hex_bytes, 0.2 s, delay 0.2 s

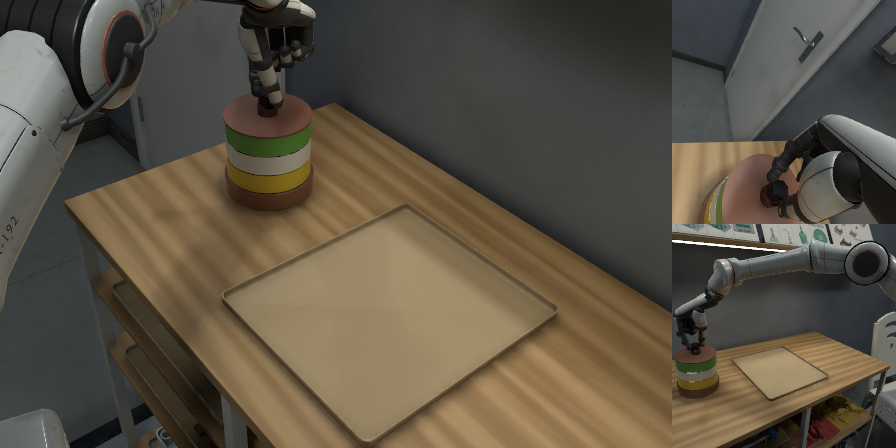R -97 564 1079, 3 100 0, 5 -1 100, 2, tips 3 48 177, 38 78 178, 8 63 108, -14 58 97, -31 57 87. Camera 1499, 2 61 79, 100 -3 0

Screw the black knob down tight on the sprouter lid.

801801800800800800F9983E7E97F97C48197FD800800800800800800800800800
